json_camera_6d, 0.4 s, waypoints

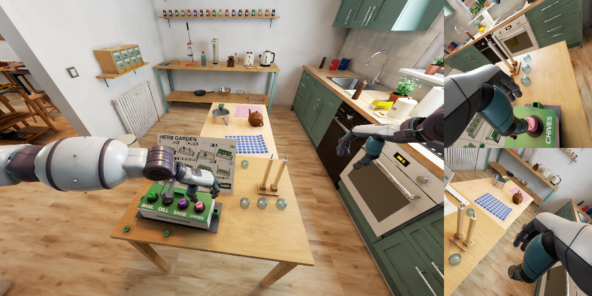R 464 34 532, 0 76 65, -6 -65 76, 45, tips 21 25 153, 34 90 155, 9 91 155. L -73 198 608, 0 76 65, -92 25 -29, 54, tips 21 -21 154, 34 -95 155, 9 -95 155. Base. Camera 715, 0 -76 -65
{"right": {"position": [0.464, 0.034, 0.532], "rotation": [-0.998, 0.040, -0.049, -0.063, -0.647, 0.760], "gripper": 0.045, "thumb": [0.021, 0.025, 0.153], "index": [0.034, 0.090, 0.155], "middle": [0.009, 0.091, 0.155]}, "left": {"position": [-0.073, 0.198, 0.608], "rotation": [0.388, 0.598, -0.702, -0.922, 0.253, -0.294], "gripper": 0.054, "thumb": [0.021, -0.021, 0.154], "index": [0.034, -0.095, 0.155], "middle": [0.009, -0.095, 0.155]}, "base": [0.000, 0.000, 0.000]}

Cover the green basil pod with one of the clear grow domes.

{"right": {"position": [0.465, 0.034, 0.533], "rotation": [-0.998, 0.042, -0.051, -0.066, -0.647, 0.759], "gripper": 0.045, "thumb": [0.021, 0.025, 0.153], "index": [0.034, 0.091, 0.155], "middle": [0.009, 0.091, 0.155]}, "left": {"position": [0.058, 0.119, 0.675], "rotation": [0.756, 0.423, -0.499, -0.654, 0.488, -0.578], "gripper": 0.054, "thumb": [0.021, -0.021, 0.154], "index": [0.034, -0.095, 0.154], "middle": [0.009, -0.095, 0.155]}, "base": [0.000, 0.000, 0.000]}
